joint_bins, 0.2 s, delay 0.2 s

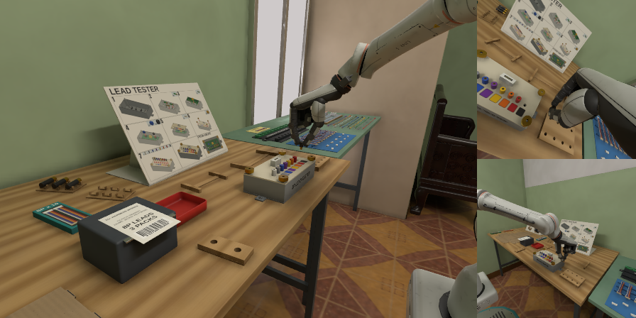R joints 49 7 103 27 55 -84, 531 -350 102, 8 -1 -100, 100 -4 8, 0, tips 22 52 176, 24 80 178, 9 64 89, -14 60 80, -31 59 72. Torso joints 320. Base. Camera 255 513 317, 49 -82 -31, -85 -52 2

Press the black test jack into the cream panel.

122 117 141 129 121 134 0 128 128 128 128 128 128 128 128 128 128 128 128 128 128 128 128 128 128 128
